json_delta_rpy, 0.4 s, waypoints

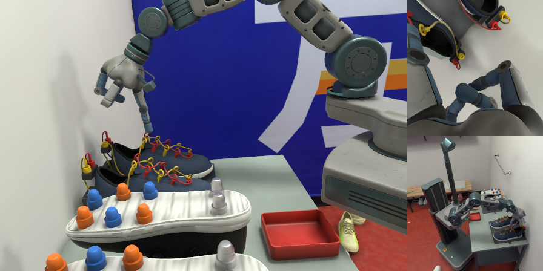R 663 391 228, 37 49 -79, 48 63 61, 84, tips 0 -127 135, 4 0 127, 0 -24 98, -11 0 130. Base. Camera -122 708 433, 72 -60 -34, -66 -75 -7

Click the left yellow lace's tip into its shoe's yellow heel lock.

{"arm": {"position": {"x": -24.2, "y": -23.5, "z": 0.8}, "rotation": {"roll": -9.1, "pitch": 11.5, "yaw": -20.4}, "grip": 0.52, "thumb": {"thumb_x": 0.0, "thumb_y": 1.0, "thumb_z": 1.0}, "index": {"index_x": -2.9, "index_y": 0.0, "index_z": -2.5}, "middle": {"middle_x": 0.0, "middle_y": -0.1, "middle_z": -0.2}, "ring": {"ring_x": 9.4, "ring_y": 0.0, "ring_z": -6.0}}, "base": {"forward": 0.1, "left": 0.0, "turn_left": 0.0}}
